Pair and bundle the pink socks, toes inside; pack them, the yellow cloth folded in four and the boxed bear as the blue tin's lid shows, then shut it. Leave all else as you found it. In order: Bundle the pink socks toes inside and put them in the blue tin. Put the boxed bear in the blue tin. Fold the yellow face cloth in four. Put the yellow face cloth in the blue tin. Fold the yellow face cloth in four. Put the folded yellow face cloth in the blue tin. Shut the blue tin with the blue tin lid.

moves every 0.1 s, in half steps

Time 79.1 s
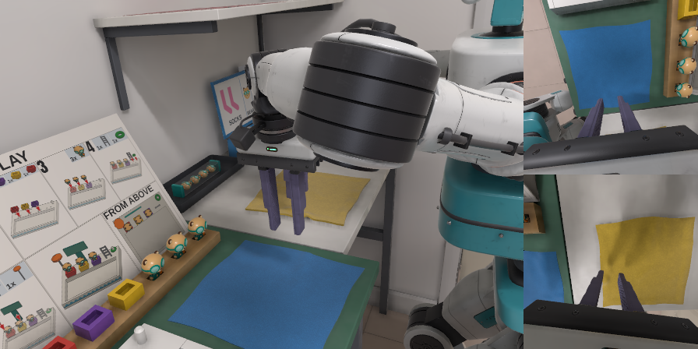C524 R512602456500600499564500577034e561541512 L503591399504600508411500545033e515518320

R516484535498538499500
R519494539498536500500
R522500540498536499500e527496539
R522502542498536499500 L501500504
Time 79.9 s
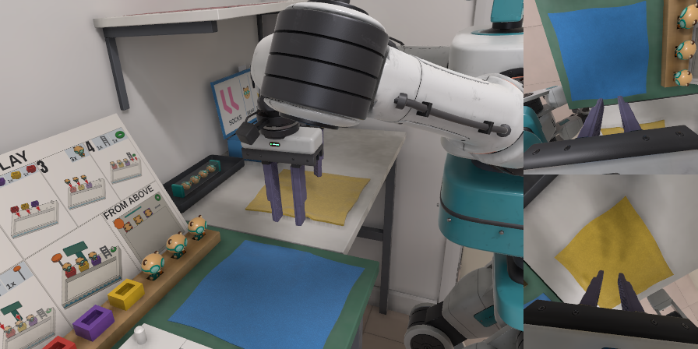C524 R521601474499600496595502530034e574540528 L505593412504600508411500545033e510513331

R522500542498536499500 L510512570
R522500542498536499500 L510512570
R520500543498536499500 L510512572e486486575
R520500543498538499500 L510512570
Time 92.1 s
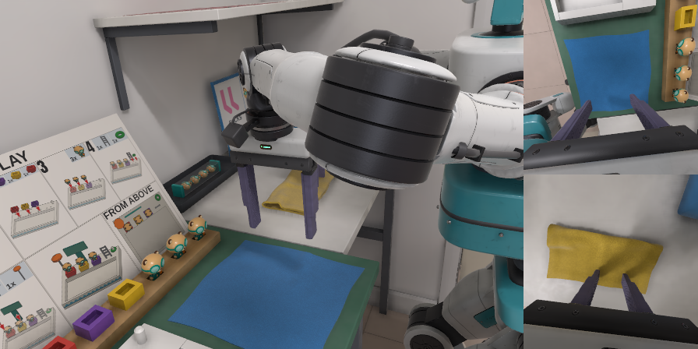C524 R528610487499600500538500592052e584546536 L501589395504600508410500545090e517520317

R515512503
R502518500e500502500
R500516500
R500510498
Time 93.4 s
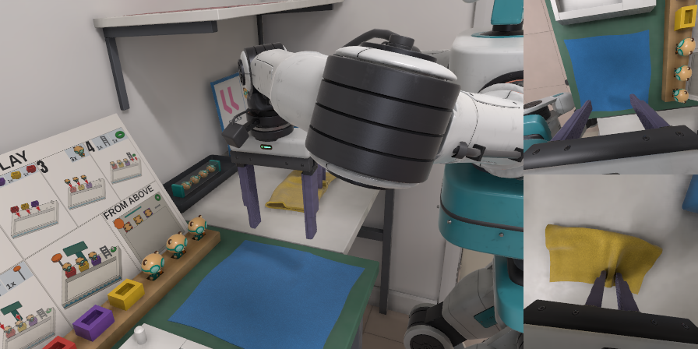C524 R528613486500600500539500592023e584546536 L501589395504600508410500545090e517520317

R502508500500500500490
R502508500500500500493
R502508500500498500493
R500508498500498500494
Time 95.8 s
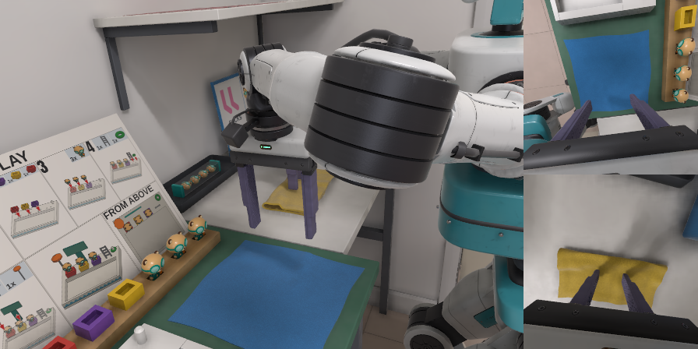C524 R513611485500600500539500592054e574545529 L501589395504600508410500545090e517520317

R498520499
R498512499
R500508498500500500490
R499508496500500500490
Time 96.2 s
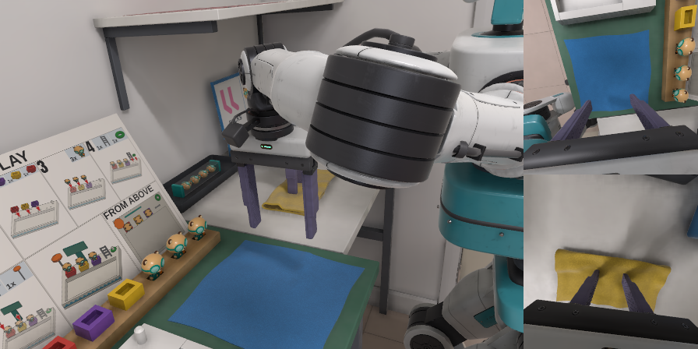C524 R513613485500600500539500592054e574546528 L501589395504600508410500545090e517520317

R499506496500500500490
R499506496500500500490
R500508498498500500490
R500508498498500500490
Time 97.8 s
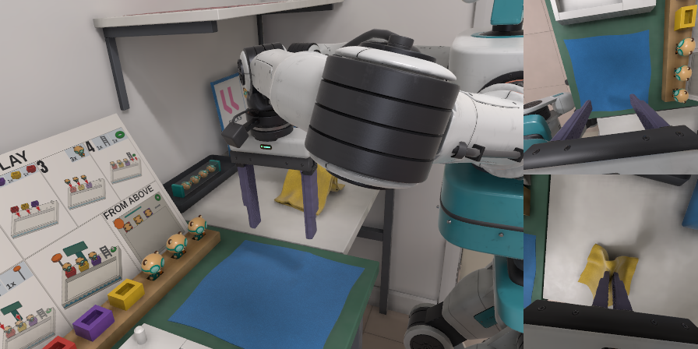C524 R519595473499600500540500592009e572538526 L501589395504600508410500545090e517520317

R504420462
R503426470e489452478
R509446488e504446491
R515486521e522470517
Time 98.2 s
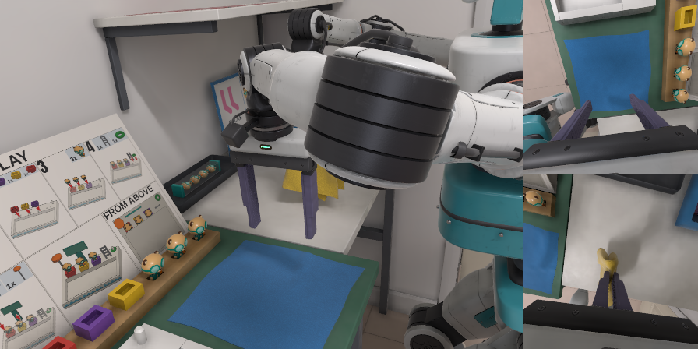C524 R521580467500600500540500592009e570527522 L501589395504600508410500545090e517520317

R521520548e536506541
R524534558e542520548
R526536560 L500500500
R526534558
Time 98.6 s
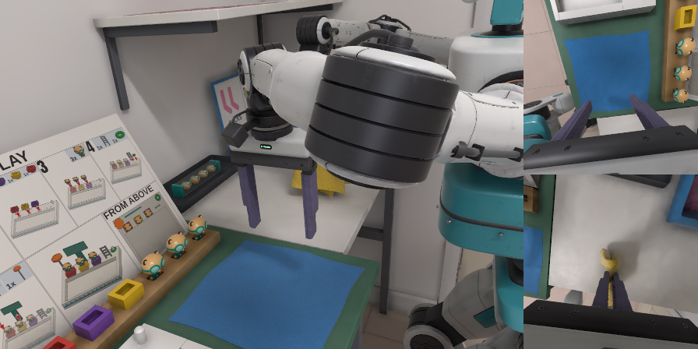C524 R526586479500600500540500592009e579530531 L501589395504600508410500545090e517520317

R524536560
R527544564
R527552564
R526556560
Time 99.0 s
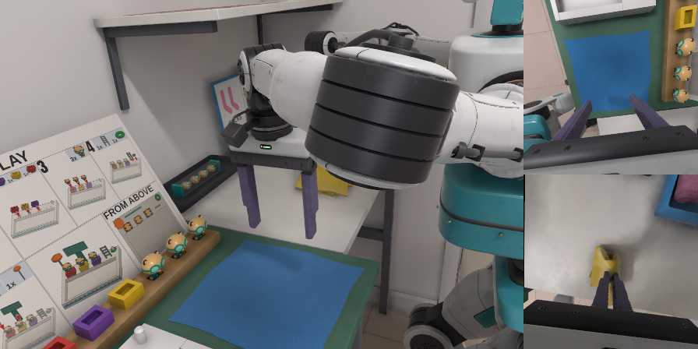C524 R532595492500600500540500592009e589536540 L501589395504600508410500545090e517520317

R522556550
R514550536
R509544522
R506540515
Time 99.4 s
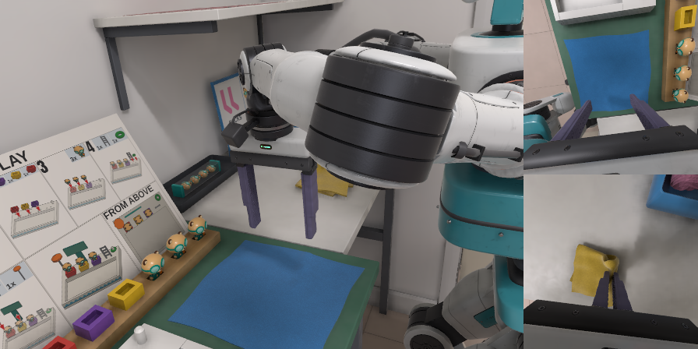C524 R535607501500600500539500592009e597541544 L501589395504600508410500544090e517520317

R505532511500500500510
R504516509500500500506
R504504509500500500521
R505502511
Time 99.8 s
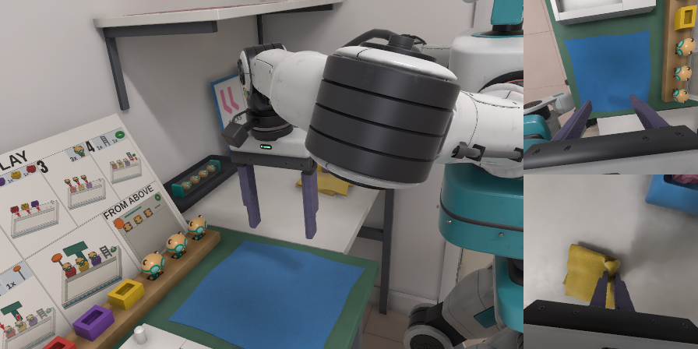C524 R536611503500600500539500592015e599543545 L501589395504600508410500544090e517520317

R505502511500500500529
R505500511
R504486509
R503452503
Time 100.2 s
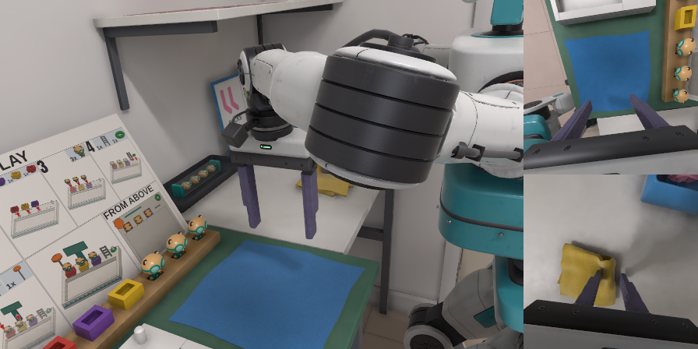C524 R537610505500600500539500592044e601543546 L501589395504600508410500545090e517520317

R498430490503500503506e498462499
R492444475507500515500
R490468463509500522507
R486484458510500526500
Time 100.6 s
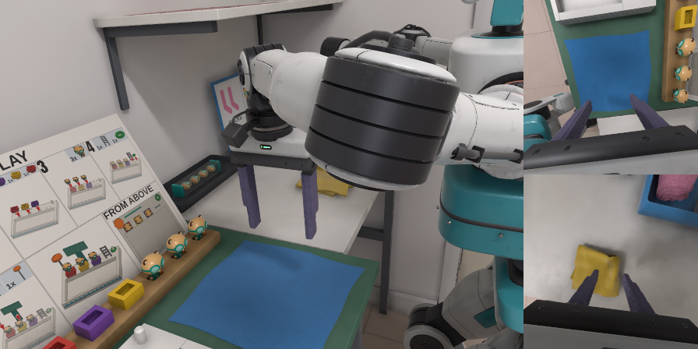C524 R536598501490599504539500592057e601537545 L501589395504600508410500545090e517520317

R485490454513500528507
R486492450513500530500
R488492458510500524500
R493496479505500513500
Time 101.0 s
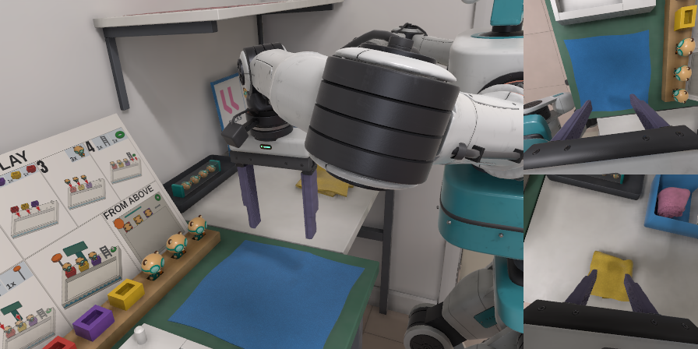C524 R533596491470594513540500592064e596536543 L501589395504600508410500545090e517520317

hold
hold
R511506495483496498489 L511506540502500500495
R522512489469494497479 L523514583503498497490
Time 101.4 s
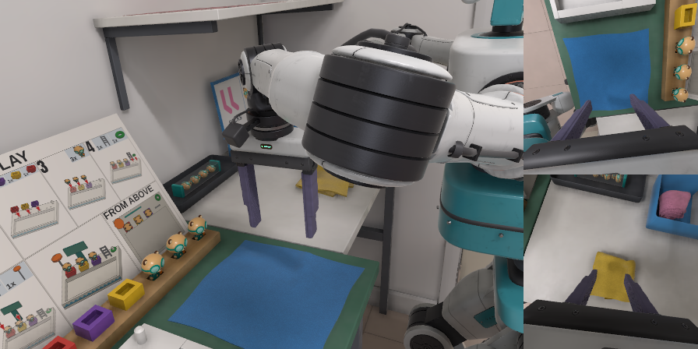C524 R534596489469595509539504592064e599537544 L501589398504600509410500544090e515519320

R525514492465492498500 L529516600505496497500e462464576
R524514490465492500468 L529516598506496499486
R525512486465492500500 L528516596506496499500
R526512488465492498490 L527516598508496498481
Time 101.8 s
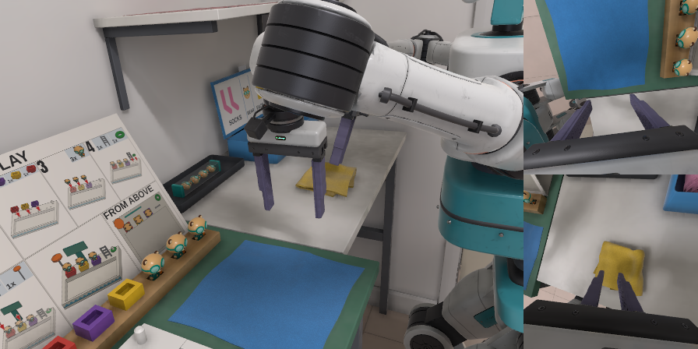C524 R539599487470594482533528590032e615543549 L508593420505599511409500542090e507512338

R524510490465492498500 L527516598508496498500e477490589
R524508488465494498489 L527516598506496499495e482490592
R524508490465494498500 L527516598505498497500e488494591
R524508490465492498489 L527514598507498496496
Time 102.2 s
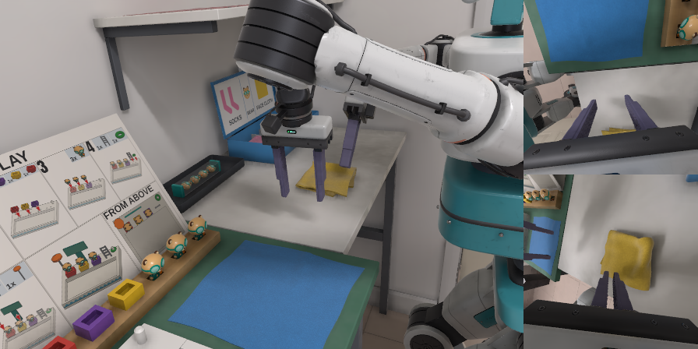C524 R545601485473586456529551581011e629547550 L514596441507599515408500540066e503510359

R524508490465492498500 L527514598508496498500
R522508491469494499500 L527516598506496499495
R513504495482496500500 L527516598506496499500
R504500499494498499500 L526516597508496498495
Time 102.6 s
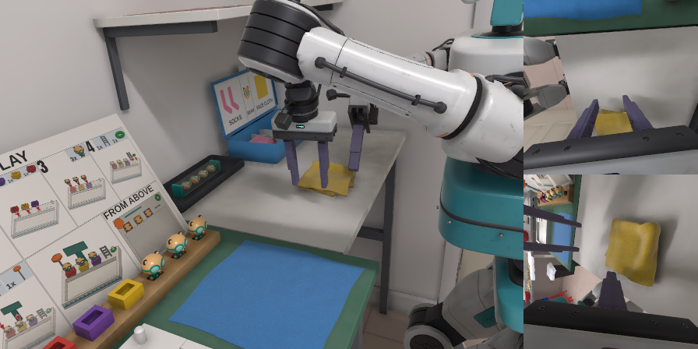C524 R549603483476574438526567570000e636549550 L520600463508598518407501538057e503512379

L526516597508496498500e517512584
L525514591506496499500e520514578
L515508556e513512546
L504502519
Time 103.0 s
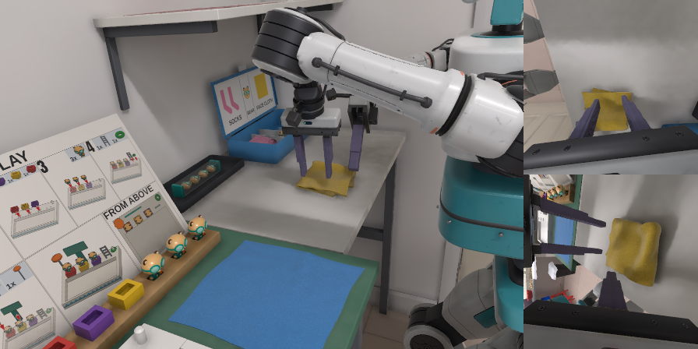C524 R549603483476574437526567569000e636549550 L526603480509597521407501536052e507516395

hold
hold
L498500500502500500500
hold
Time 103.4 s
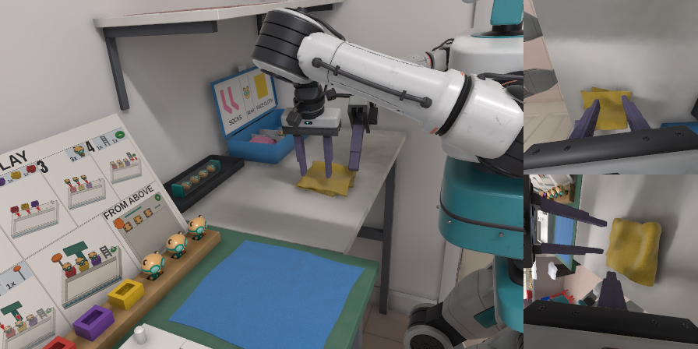C524 R549603483476574438526567570000e636549550 L525603481509597523407500536052e507515395

L500510502500504500500
L507530504500512500500
L510542506500516500500
L508536506500512500500
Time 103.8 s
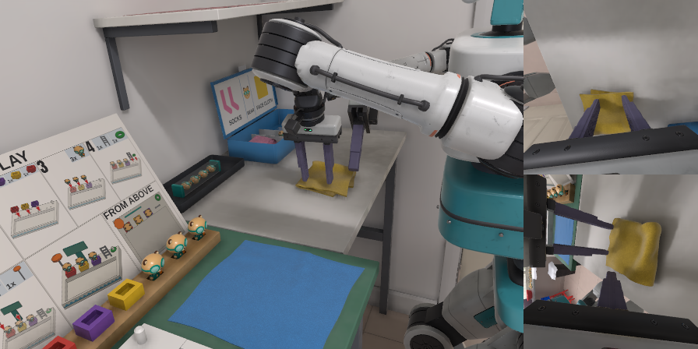C524 R549603483476574438526567570000e636549550 L527608481511597522409500542052e506519396

L503526505500506500500
L500522502
L500516500
hold
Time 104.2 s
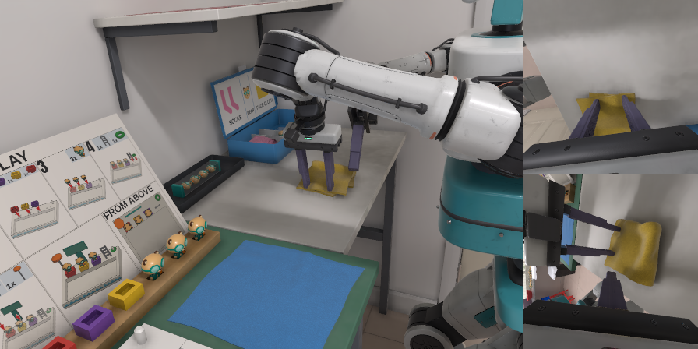C524 R549603483476574438526567570000e636549550 L527612482511597522411500545052e506522398

R500502500 L498508499500500500490
L496506501500500500490
L496506501498500500490
hold
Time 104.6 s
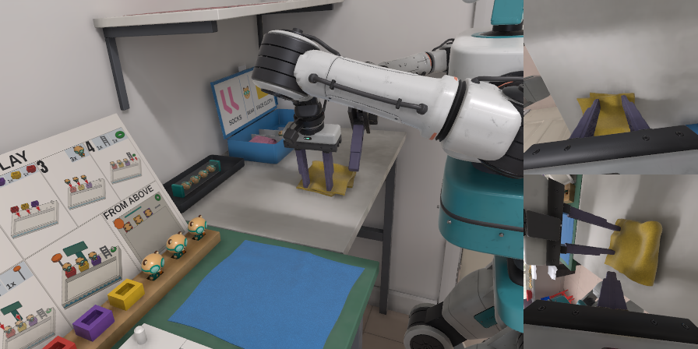C524 R549603483476574438526567570000e636549550 L526612483511597522411500545042e506522398

L498508499498500500490
L496506499500500500490
L496506499500500500490
L500508498498500500490
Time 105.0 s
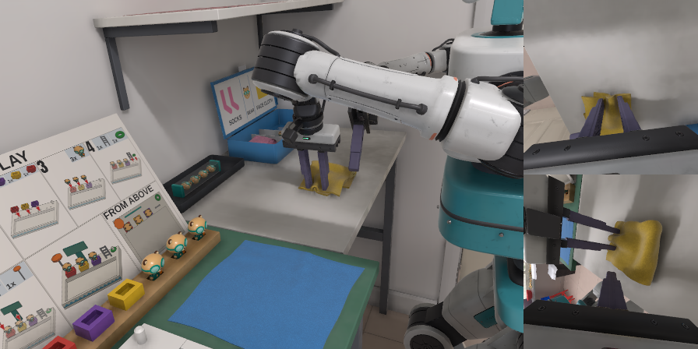C524 R549603483476574438526567570000e636549550 L526612483511597522411500545032e506523398

L500506498498500500490
L498506499500500500490
L500508498500500500490
L500508498498500500490
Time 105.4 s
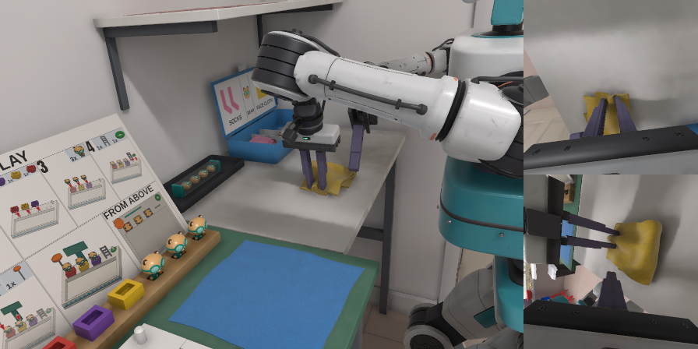C524 R549603483476574438526567570000e636549550 L526612483511597523411500545023e506523398

L500506498498500500490
hold
L500508498498500500492
L500508498498500500492
